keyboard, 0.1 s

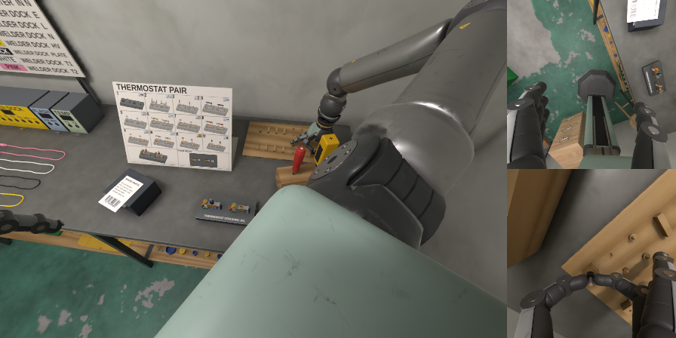R 242 610 559, -2 100 4, -70 -4 71, 7, tips 0 -14 128, 23 92 138, 0 10 130, -23 93 137. L -336 277 55, 0 100 0, 62 0 79, 126, tips 0 76 145, 23 -74 147, 0 -74 147, -23 -74 147. Base. Head -52 52. Camera 638, 0 79 61, 100 0 0

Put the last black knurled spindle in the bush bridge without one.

R> d1 r1 x7 index 0 -1 2 ring 0 -2 1
